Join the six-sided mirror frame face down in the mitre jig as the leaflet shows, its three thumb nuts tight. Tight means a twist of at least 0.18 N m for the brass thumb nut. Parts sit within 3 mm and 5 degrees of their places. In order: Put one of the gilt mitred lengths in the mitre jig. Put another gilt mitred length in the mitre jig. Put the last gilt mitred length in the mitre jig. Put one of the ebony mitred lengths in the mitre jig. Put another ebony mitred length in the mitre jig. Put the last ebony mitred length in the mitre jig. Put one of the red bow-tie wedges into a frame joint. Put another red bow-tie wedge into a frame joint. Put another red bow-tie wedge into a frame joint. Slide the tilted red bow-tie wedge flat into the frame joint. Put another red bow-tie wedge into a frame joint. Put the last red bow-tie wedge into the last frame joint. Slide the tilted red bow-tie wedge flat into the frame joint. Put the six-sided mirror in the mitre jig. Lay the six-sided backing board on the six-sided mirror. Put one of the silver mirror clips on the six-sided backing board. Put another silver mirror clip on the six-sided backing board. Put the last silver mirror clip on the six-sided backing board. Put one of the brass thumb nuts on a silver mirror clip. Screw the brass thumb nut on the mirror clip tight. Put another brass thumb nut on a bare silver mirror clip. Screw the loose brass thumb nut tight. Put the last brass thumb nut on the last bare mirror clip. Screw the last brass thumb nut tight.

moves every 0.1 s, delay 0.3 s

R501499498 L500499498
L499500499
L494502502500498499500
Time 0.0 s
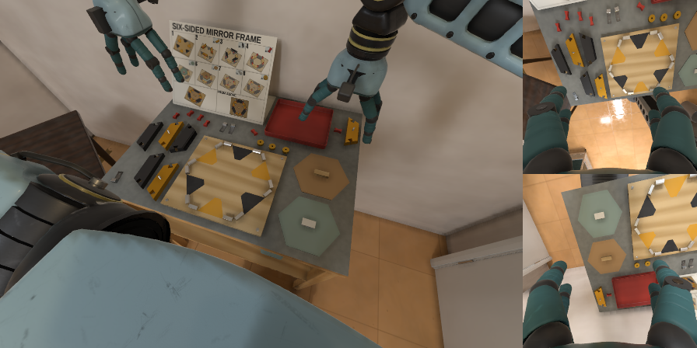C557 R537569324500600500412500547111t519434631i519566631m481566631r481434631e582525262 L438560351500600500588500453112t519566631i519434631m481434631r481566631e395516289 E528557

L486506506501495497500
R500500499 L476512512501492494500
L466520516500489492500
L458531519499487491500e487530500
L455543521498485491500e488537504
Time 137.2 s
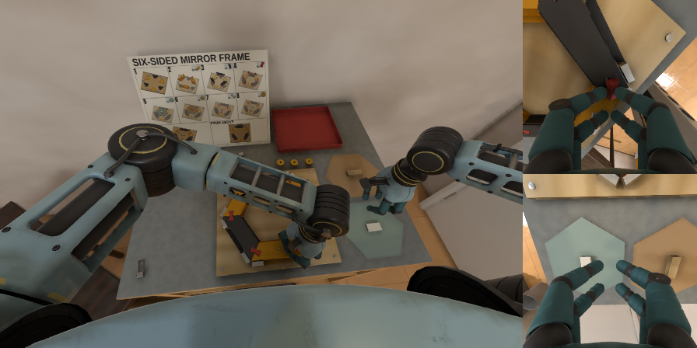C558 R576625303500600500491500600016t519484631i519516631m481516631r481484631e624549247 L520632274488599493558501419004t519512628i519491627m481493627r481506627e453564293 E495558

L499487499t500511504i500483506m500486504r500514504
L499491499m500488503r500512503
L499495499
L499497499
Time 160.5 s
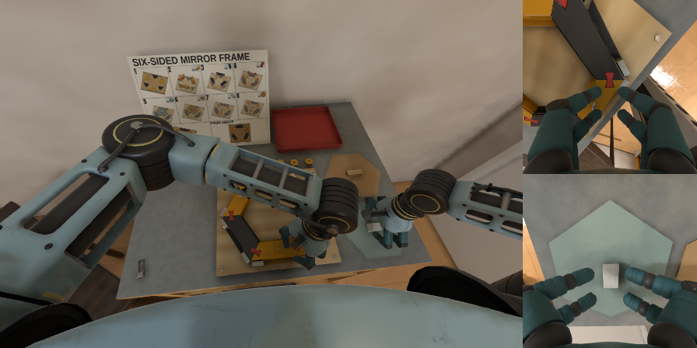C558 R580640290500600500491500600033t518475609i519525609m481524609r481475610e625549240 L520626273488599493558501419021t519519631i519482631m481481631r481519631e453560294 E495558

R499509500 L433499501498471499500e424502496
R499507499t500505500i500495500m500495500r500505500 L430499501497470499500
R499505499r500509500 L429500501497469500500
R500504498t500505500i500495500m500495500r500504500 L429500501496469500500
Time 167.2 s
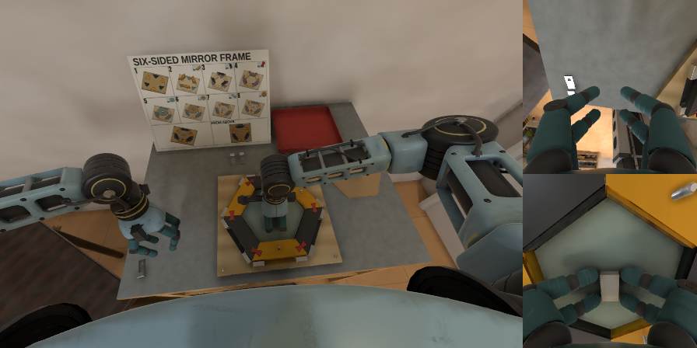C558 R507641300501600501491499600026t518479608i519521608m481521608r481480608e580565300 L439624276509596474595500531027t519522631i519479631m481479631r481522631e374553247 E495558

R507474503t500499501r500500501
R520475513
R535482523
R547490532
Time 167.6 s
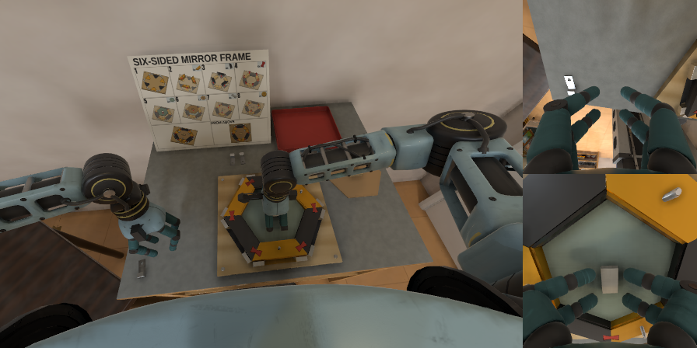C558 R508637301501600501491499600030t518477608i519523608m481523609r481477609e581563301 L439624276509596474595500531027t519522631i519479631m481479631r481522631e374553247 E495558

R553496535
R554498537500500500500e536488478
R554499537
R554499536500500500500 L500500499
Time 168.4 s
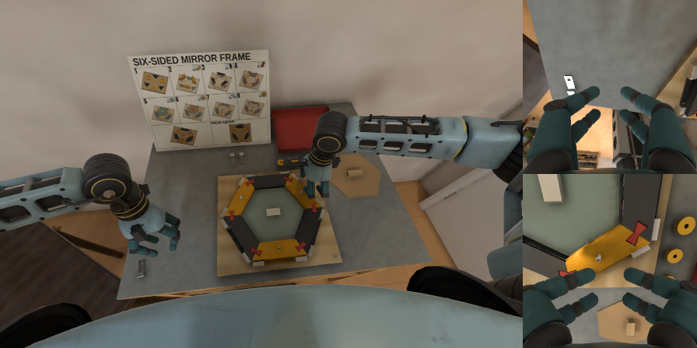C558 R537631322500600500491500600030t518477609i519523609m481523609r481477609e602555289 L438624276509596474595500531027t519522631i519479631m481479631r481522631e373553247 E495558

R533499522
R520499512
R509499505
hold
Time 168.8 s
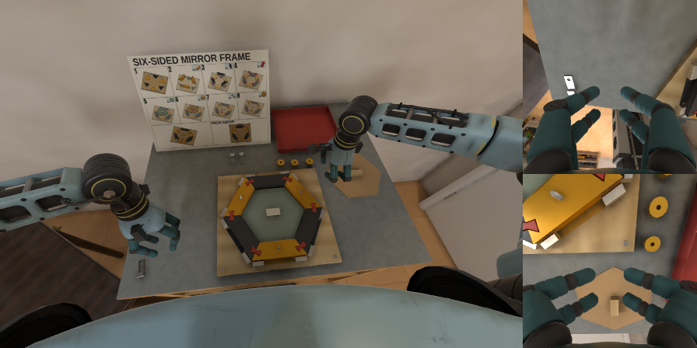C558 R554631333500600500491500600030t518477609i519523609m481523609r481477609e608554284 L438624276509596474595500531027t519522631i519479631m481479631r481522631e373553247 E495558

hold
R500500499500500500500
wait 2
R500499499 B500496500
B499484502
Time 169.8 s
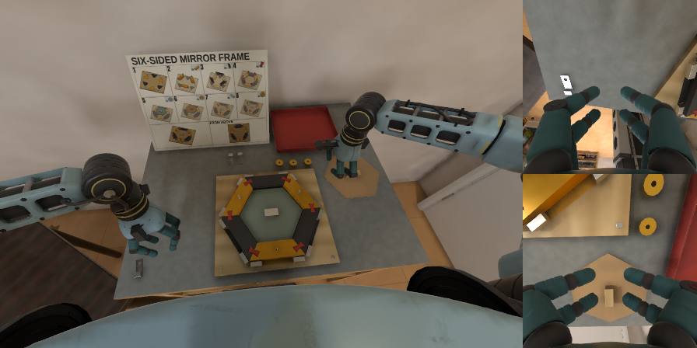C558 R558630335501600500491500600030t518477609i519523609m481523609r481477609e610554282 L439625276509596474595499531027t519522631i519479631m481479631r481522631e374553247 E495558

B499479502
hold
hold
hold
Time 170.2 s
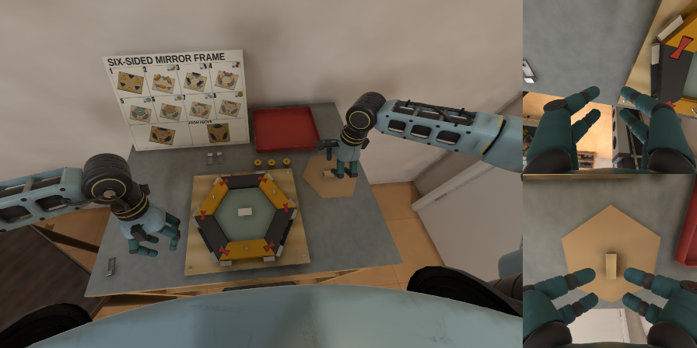C558 R556631335499600500491500600030t518477609i519523609m481523609r481477609e604554283 L437624276508596474595501531027t519522631i519479631m481479631r481522631e369553247 E495558

hold
hold
hold
hold
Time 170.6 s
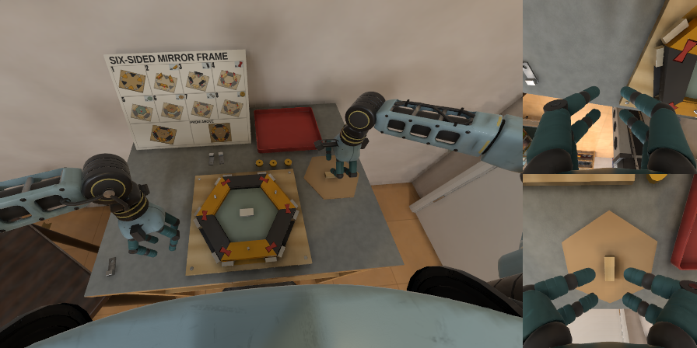C558 R558630335501600500491500600030t518477609i519523609m481523609r481477609e610554283 L439625276509596474595499531027t519522631i519479631m481479631r481522631e375553246 E495558

hold
hold
hold
hold
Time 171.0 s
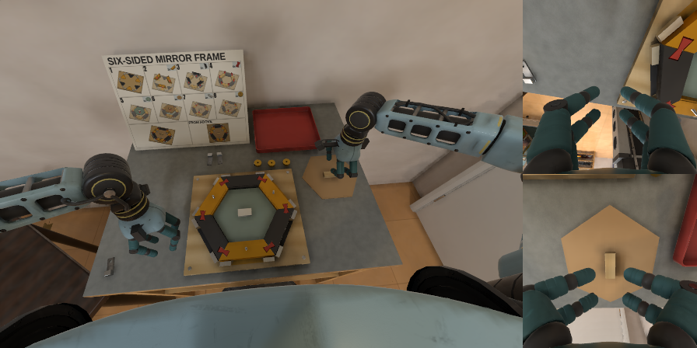C558 R557631335500600500491500600030t518477609i519523609m481523609r481477609e608554283 L438624276509596474595500531027t519522631i519479631m481479631r481522631e373553247 E495558

hold
hold
hold
hold
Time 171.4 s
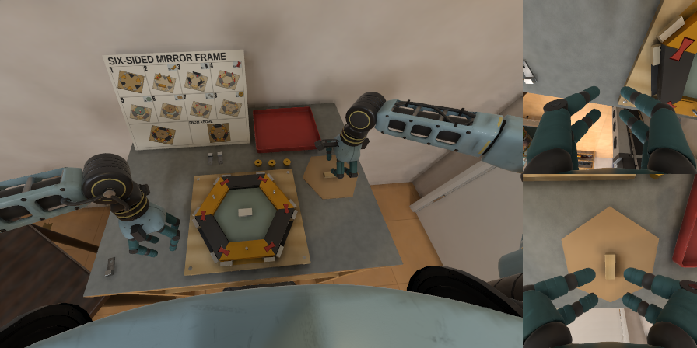C558 R557630335500600500491500600030t518477609i519523609m481523609r481477609e609554283 L438624276509596474595500531027t519522631i519479631m481479631r481522631e373553247 E495558

R500509499 L487500492
R500518499 L473500485
R500524499 L457500477
R499523498 L446499471
R500515499 L440499468
L438501467
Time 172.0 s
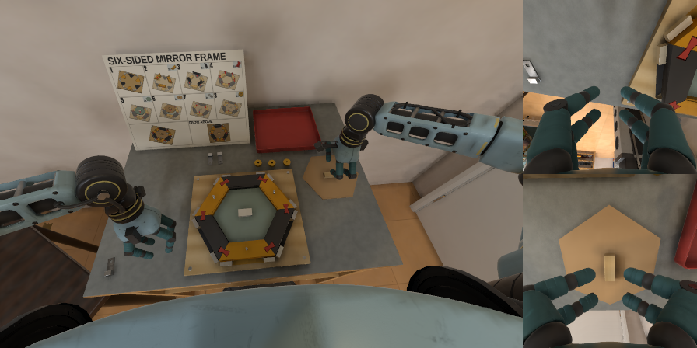C558 R557633335500600500491500600030t518477609i519523609m481523609r481477609e608555283 L435624274509596474595500531027t519522631i519479631m481479631r481522631e372552241 E495558

L442507469
L449515473499501501500e510491456
L464523481
L480527489
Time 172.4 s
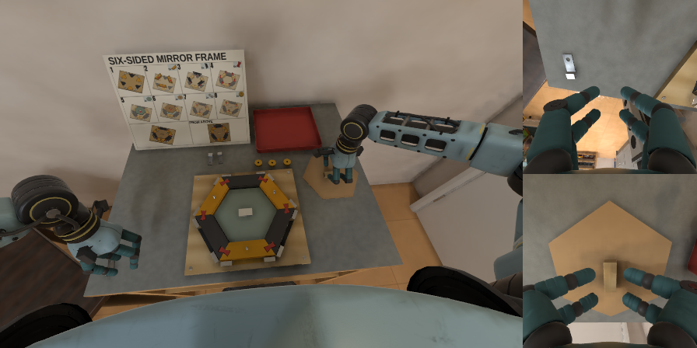C558 R557639336500600500491500600030t518477609i519523609m481523609r481477609e607557284 L416625264510596475595499531027t519522631i519479631m481479631r481522631e372547217 E495558

L491521495
hold
hold
hold
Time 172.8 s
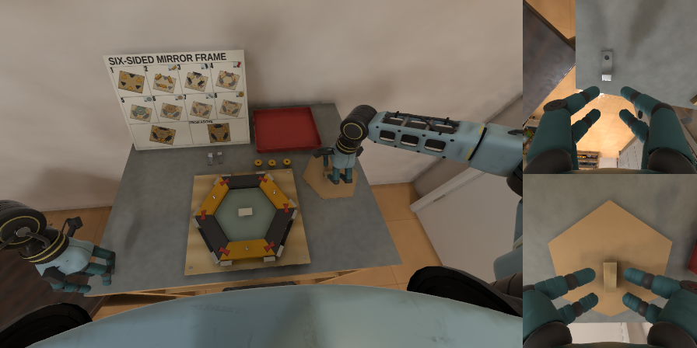C558 R557639336500600500491500600030t518477609i519523609m481523609r481477609e607557285 L402631258509596474595499531027t519522631i519479631m481479631r481522631e374545207 E495558

hold
hold
R501505499
R501510499
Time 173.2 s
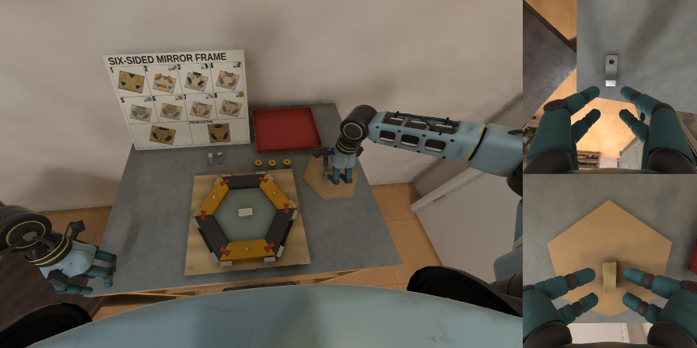C558 R557639336500600500491500600030t518477609i519523609m481523609r481477609e607557284 L401634257509596474595500531027t519522631i519479631m481479631r481522631e374545208 E495558

R501513499
R501513499
R501510499
R501508499t500506500i500495500m500495500r500505500
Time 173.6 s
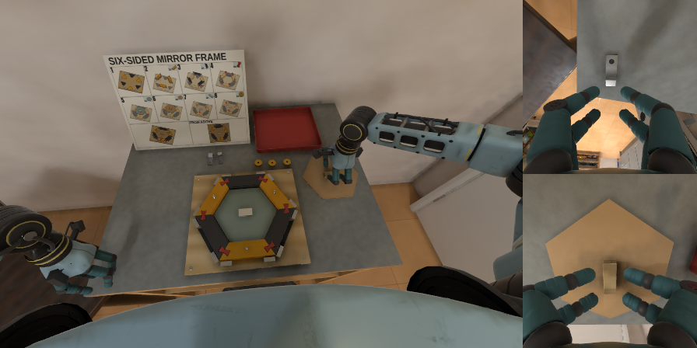C558 R557641336500600500491500600030t518477609i519523609m481523609r481477609e607558284 L401634257509596474595500531027t519522631i519479631m481479631r481522631e374545208 E495558

R501506499t500510500i500490500
R500505499t500505500i500495500m500495500r500505500
Rt500505500i500495500m500495500r500505500
Rt500500501i500497500m500495500r500505500
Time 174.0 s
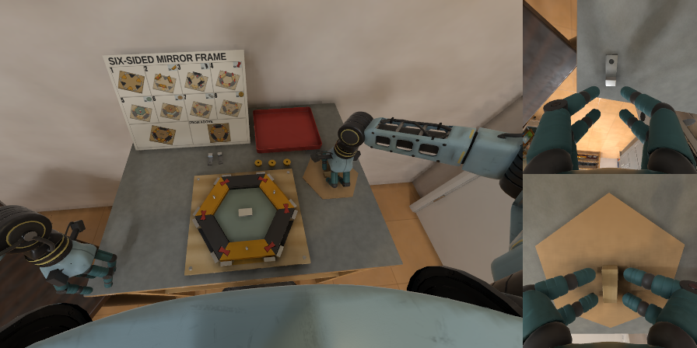C558 R557645336500600500491500600029t518478609i519523609m481523609r481478609e606559285 L401634257509596474595500531027t519522631i519479631m481479631r481522631e374545208 E495558

Ri500500501m500495500
Rt500503498i500495497m500496497r500504497
Rt500506496i500491494m500492494r500508494
R501499499t500507494i500488491m500490492r500510492
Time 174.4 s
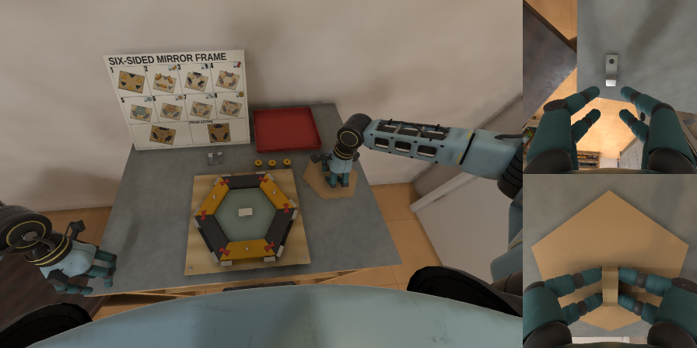C558 R557646336500600500491500600015t519485609i519516609m481517609r481484609e606560285 L401634257509596474595500531027t519522631i519479631m481479631r481522631e374545208 E495558

R501488499t500506496i500490494m500492494r500508494
R499474499t500505497i500491495m500493495r500507495
R494462496i500492495m500493496
R485458491r500507496
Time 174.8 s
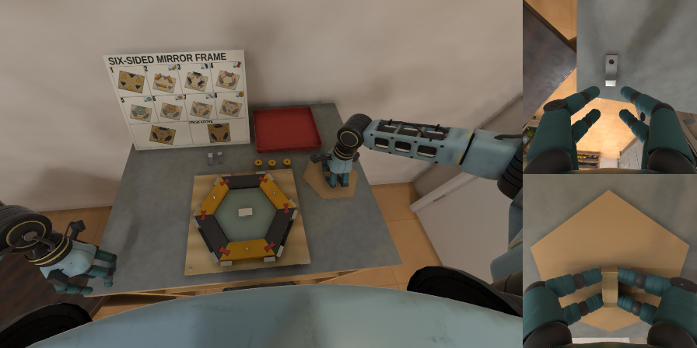C558 R558646335500600500491500600012t519486608i519514608m481515608r481486608e606560285 L401634257509596474595500531027t519522631i519479631m481479631r481522631e374545208 E495558

R469467484e497487506
R454480477
R444491471
R439496469m500494496
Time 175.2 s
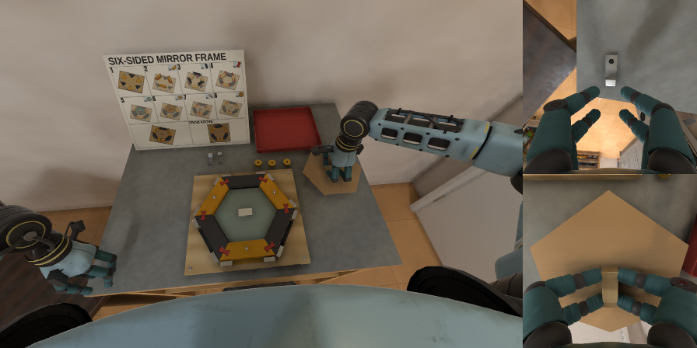C558 R554634334500600501491499600012t519486608i519514608m481515608r481486608e608556284 L401634257509596474595500531027t519522631i519479631m481479631r481522631e374545208 E495558

R438498467r500506496
R438499467
R438499467e461507525
R438499468e457507524
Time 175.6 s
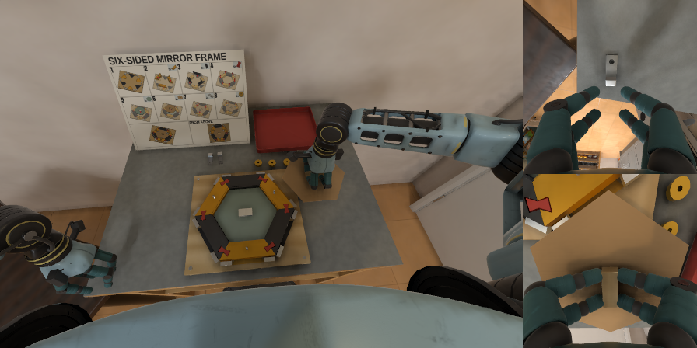C558 R536630325501600500491500600012t519486608i519514608m481515608r481486608e602555289 L401634257509596474595500531027t519522631i519479631m481479631r481522631e374545208 E495558

R438500467e451506523
R438500467
R439499467
R442500469
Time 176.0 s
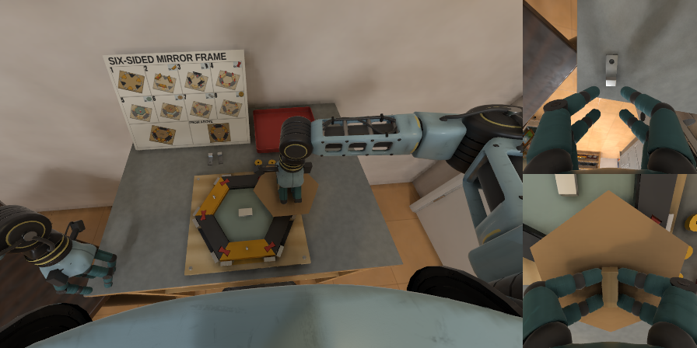C558 R514630314501600500491500600012t519486608i519514608m481515608r481486608e589558298 L401634257509596474595500531027t519522631i519479631m481479631r481522631e374545208 E495558

R455504476
R470509483
R485509491
R493506495 L502499499
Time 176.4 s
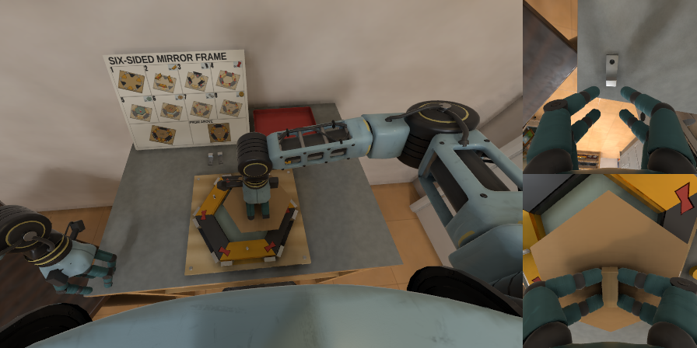C558 R493630304501600500491500600012t519486608i519514608m481515608r481486608e571561304 L401634257509596474595500531027t519522631i519479631m481479631r481522631e374545208 E495558

hold
R500501499500500501500
hold
R501500499
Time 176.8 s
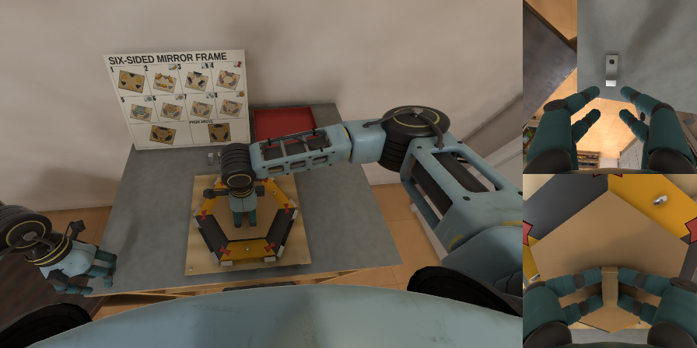C558 R487633301501600500491500600012t519486608i519514608m481515608r481486608e563564305 L401634257509596474595500531027t519522631i519479631m481479631r481522631e374545208 E495558

hold
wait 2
R501504499
R500509499501500500500
R500511499
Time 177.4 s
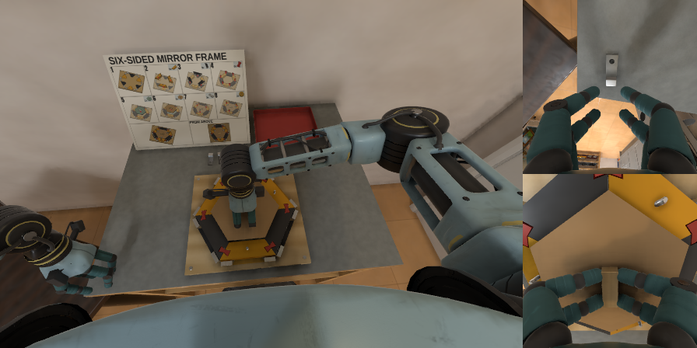C558 R487634301500600500491500600012t519486608i519514608m481515608r481486608e562564305 L401634257509596474595500531027t519522631i519479631m481479631r481522631e374545208 E495558

R501510499
R501507499
R501506499
R501504499
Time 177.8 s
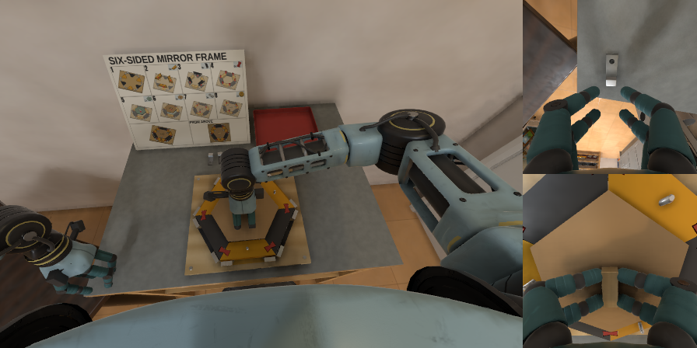C558 R487636301500600501491499600012t519486608i519514608m481515608r481486608e562566304 L401634257509596474595500531027t519522631i519479631m481479631r481522631e374545208 E495558

R501503499
hold
hold
R501500499t500503498i500494496m500495497r500505497 L501503500500501500500
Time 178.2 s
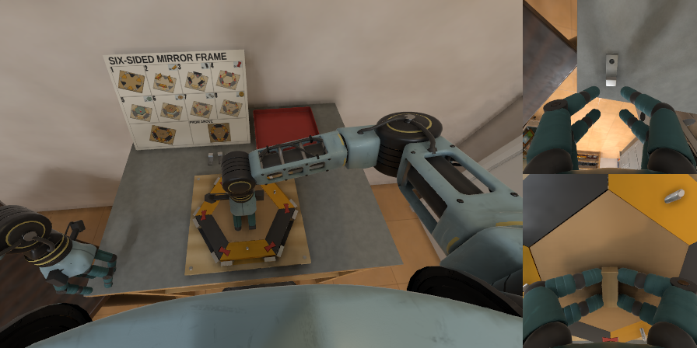C558 R487639301500600501491499600012t519486608i519514608m481515608r481486608e562567304 L401634257509596474595500531027t519522631i519479631m481479631r481522631e374545208 E495558

R501499499t500501499i500498499m500498499r500502499 L501507500500502500500
Rt500499500i500501500m500501500r500499500 L501510500
R501498499t500497500i500503500m500503500r500497500 L501511499
R501498499t500495500i500505500m500505500r500495500 L501509499
R501497499t500494500i500506500m500506500r500494500 L501507499t500494500i500505500m500505500r500494500
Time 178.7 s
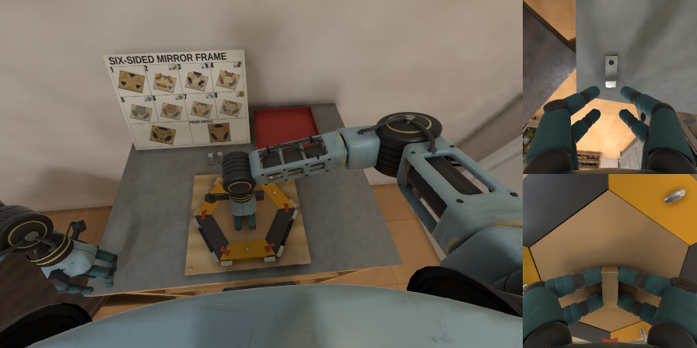C558 R487639301500600501491499600013t519485608i519515608m481515608r481486608e562567304 L401635257509596473595500530027t519522631i519479631m481479631r481522631e374545209 E495558

R501494499t500495501i500505501r500495501 L501504499t500490500r500490500
R501489500500501500500i500503501m500502501 L501503499t500495500i500505500m500505500r500495500
R503481502499504500500t500499501m500501501e503489503 Lt500495500i500505500m500505500r500495500
R506475506498509501500t500498501i500503501m500502501r500497501 Lt500497500i500505500m500505500r500497500
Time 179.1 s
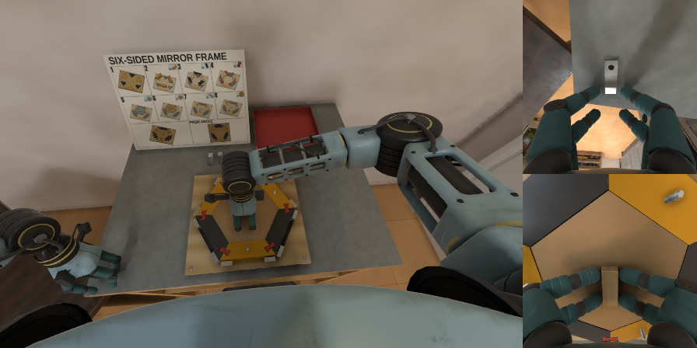C558 R487638300500600501491499600022t518481608i519519608m481519608r481481608e562567304 L401639257508596473596500529026t519521631i519479631m481479631r481521631e373546211 E495558

R514477517495524501500i500502500 Lt500499500i500503500m500502500r500499500
R523484529491539501500t500498500i500502500m500502500r500498500 Lt500495498i500509497m500507497r500492497
R529492537488550500500 Lt500490495i500516493m500513494r500486493
R532497541487554499500e529503493 L502499500t500488494i500519491m500516492r500483492
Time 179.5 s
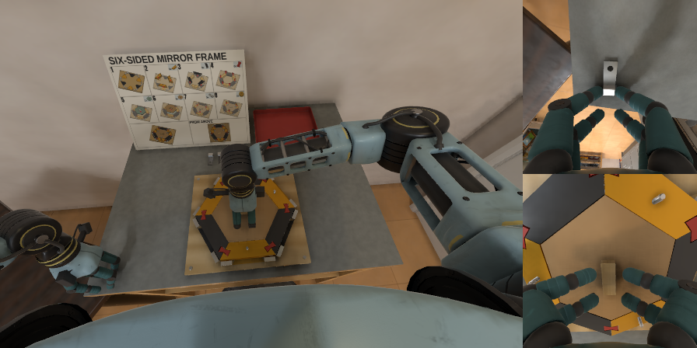C558 R488633301500600500496500600028t519478609i519522609m481522609r481478609e563564305 L401639257508596473596500529014t519514631i519483631m481485631r481514631e373546211 E495558

R533500541487555497500e523501494 L502488499t500490496i500518493m500511495r500489495
R533500541486555495500e517500495 L502475499500501500500i500516494m500508497r500492497
R533500541485555493500e511501496 L503463500501502500500t500494498i500511496m500503499r500497499
R533499541485555492500e506501498 L509458504501503500500t500493497i500513495m500505498r500495498
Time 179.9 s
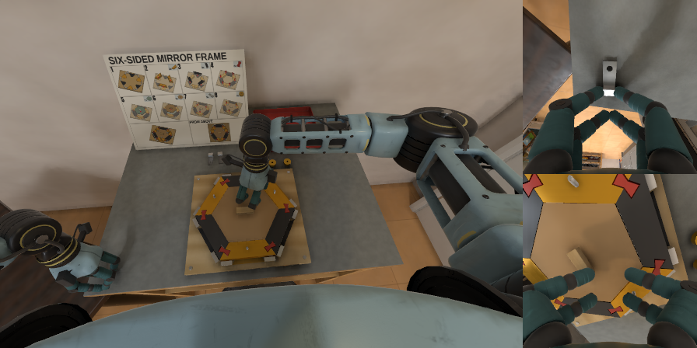C558 R496629312496599489545512588032t519476609i519524609m481524609r481476609e572564303 L401639257508596474596500529011t519512630i519485631m481493628r481505628e373546211 E495558

R533500541484554490500e500500500 L523467515501509500500t500491497i500515494m500506497r500494497
R533502541483553488500 L539479526502515500500i500516493m500508496r500492496
R530510539484549487500 L550490534502519500500t500489496i500518493m500509496r500491496
R526518534485543487500 L556496536502521500500i500518492m500510495r500491495
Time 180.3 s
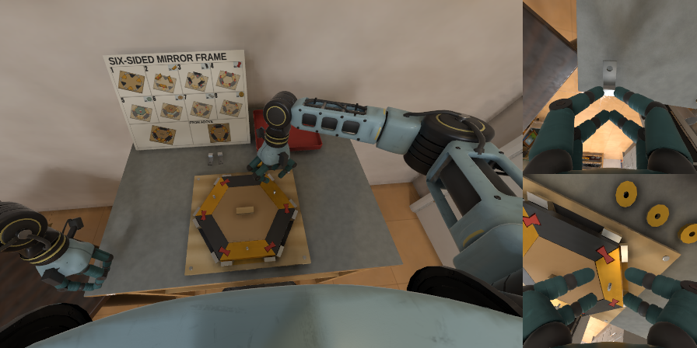C558 R506629326491596475590519539032t519476609i519524609m481524609r481476609e577564302 L402629258508596474596500527011t519512630i519485631m481493628r481505628e375545206 E495558

R519524522490529490500 L559498535502522499500m500509496r500491496
R511525511495516494500 L561499532502522499500t500490496i500517493m500508496r500492496
R505518503 L563499530503522499500t500491496i500516493e518514586
L564499528502522499500m500507497r500493497e527510585
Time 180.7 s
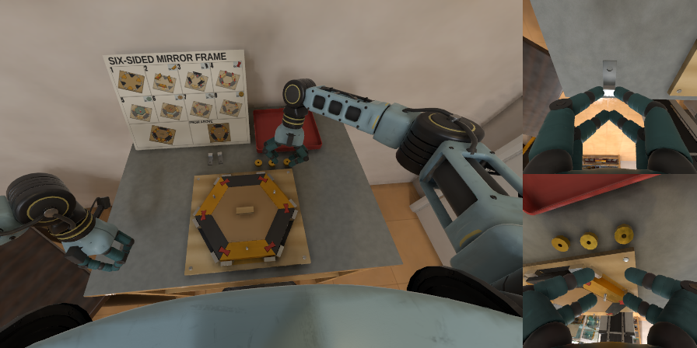C558 R517631340486592463597506478032t519476609i519524609m481524609r481476609e573565302 L416624268502597475600500508011t519512631i519485631m481493628r481505628e371548223 E495558

R502503499 L564499528502522499500
L564499527501522500500
R501500499 L565499527501522500500
L565499526501522500500
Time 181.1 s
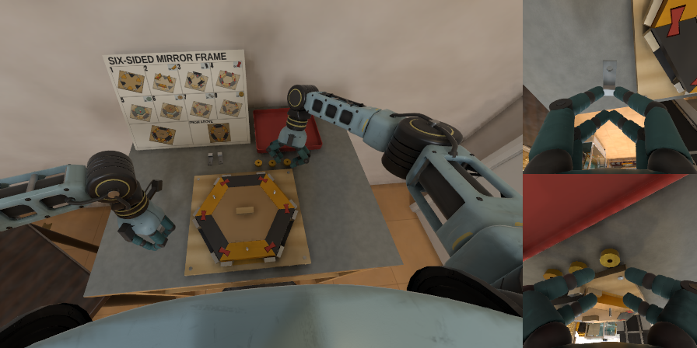C558 R519638342485590460593500464032t519476609i519524609m481524609r481476609e569568302 L437624279496597477598500482011t519512630i519485631m481493628r481505628e376554252 E495558

L565499526501523500500
L564499527501523500500
L563499528500523500500
L563499529500522500500
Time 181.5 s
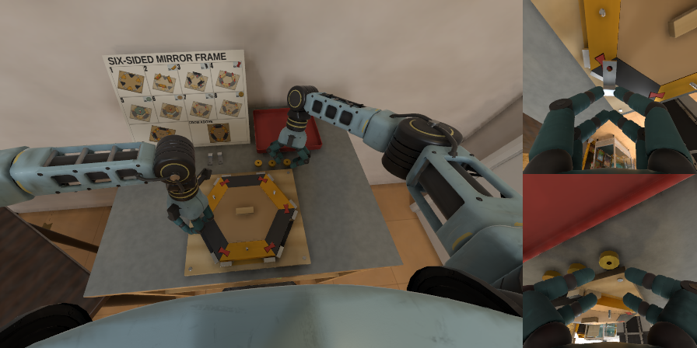C558 R519639342485591461594500465032t519476609i519524609m481524609r481476609e569568302 L458624288490597479590500457011t519512630i519485631m481493628r481505628e392557277 E495558

L562500530499522500500
L559500529499521500500
L547502523499517500500
L532504516500512500500
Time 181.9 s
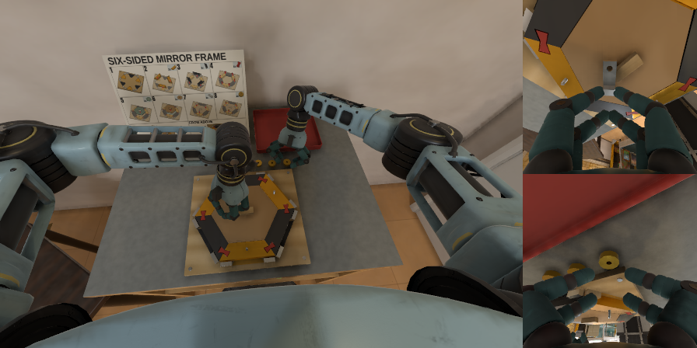C558 R519638342485591461594500465032t519476609i519524609m481524609r481476609e569568302 L479624298483597482575501434011t519512630i519485631m481493628r481505628e415559291 E495558

L517504509501507500500
L508503505
L503502502501502499500t500492498i500514495m500505498r500495498
Lt500496499i500509497m500501500r500499500
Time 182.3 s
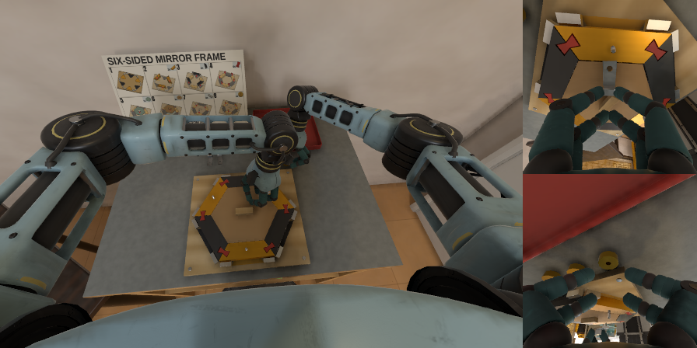C558 R519639342485591461594500465032t519476609i519524609m481524609r481476609e568568302 L496624306479596483560500420011t519512630i519485631m481493628r481505628e435559295 E495558

Lt500497499i500507497m500499500r500501500
Lm500499500r500501500
Li500507498r500501500
hold
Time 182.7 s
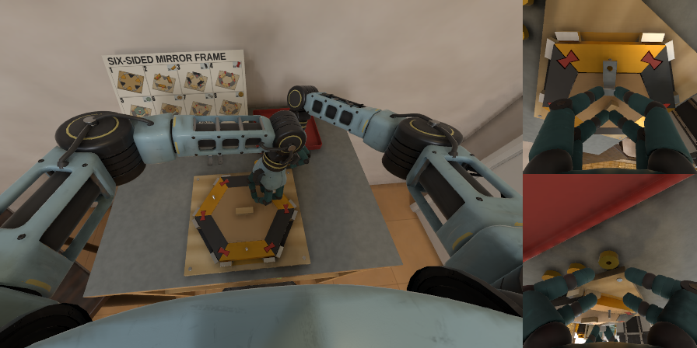C558 R519638342485591461594500465032t519476609i519524609m481524609r481476609e568568302 L499625308478596485557500418011t519513631i519485631m481493629r481505628e438559295 E495558

Lt500495499i500507498m500501500r500499500
Li500508497
hold
hold
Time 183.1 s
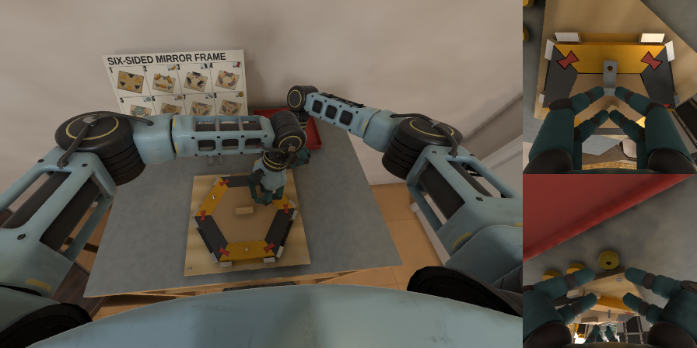C558 R519638342485591461594500465032t519476609i519524609m481524609r481476609e568568302 L499625308479597485557500418012t519513631i519485631m481491629r481507629e438559295 E495558

Lt500496498i500507498r500501500
Li500506498m500499500
R499499498 L499499499i500505498
R498499498 L498499498t500497499
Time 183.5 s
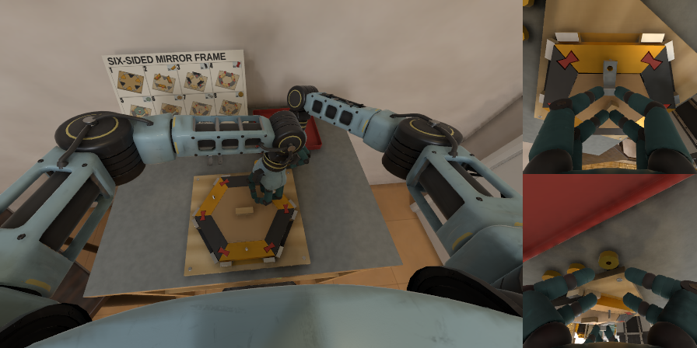C558 R519638342485591461594500465032t519476609i519524609m481524609r481476609e568568302 L499625308479597485557500418012t519513631i519485631m481492629r481507629e438559295 E495558

Lt500496499i500507498
Lm500501500r500499500
Li500508497
hold
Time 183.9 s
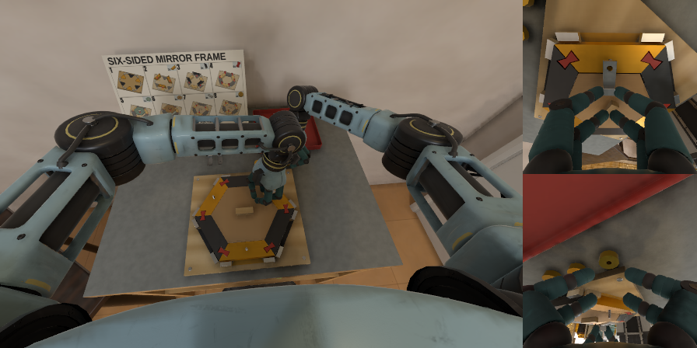C558 R519638342485591461594500465032t519476609i519524609m481524609r481476609e568568302 L499625308479597485557500418012t519513631i519484631m481491629r481507629e438559295 E495558

hold
L500503499500498500500i500506498
L500505498500497500500
L500505498m500499500r500501500
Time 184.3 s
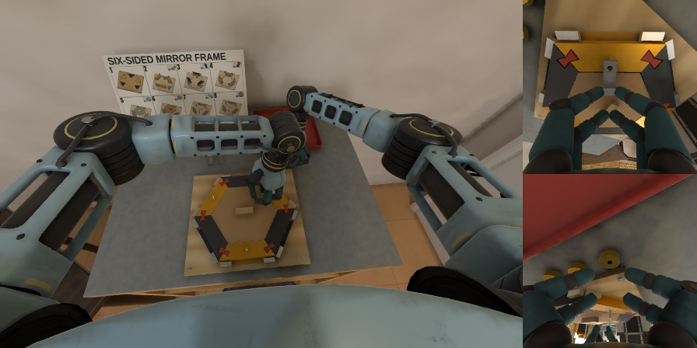C558 R519638342485591461594500465032t519476609i519524609m481524609r481476609e568568302 L498625308479597485557500418012t519513631i519485631m481491629r481507629e437559295 E495558

hold
hold
hold
hold
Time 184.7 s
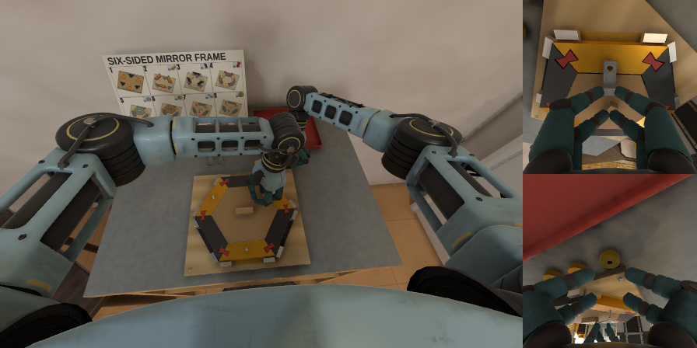C558 R519638342485591461594500465032t519476609i519524609m481524609r481476609e568568302 L498627308479596485559500419012t519513631i519485631m481491629r481507629e438560295 E495558

hold
hold
L500499499
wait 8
L500501499
L500503499
L500505499
L499506499
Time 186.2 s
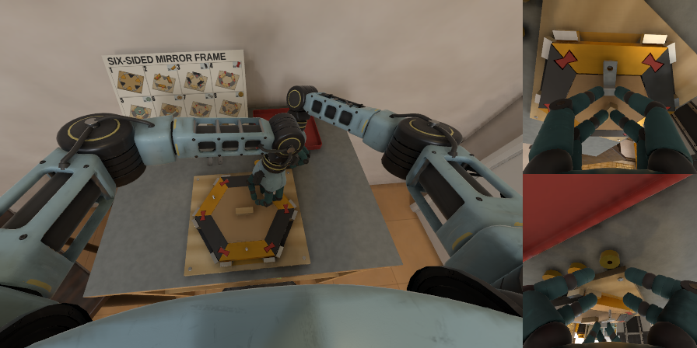C558 R519638342485591461594500465032t519476609i519524609m481524609r481476609e568568302 L499627308479597484559500420012t519513631i519485631m481491629r481508629e438560295 E495558

L499507499
L499508499
L499507499
L499505499
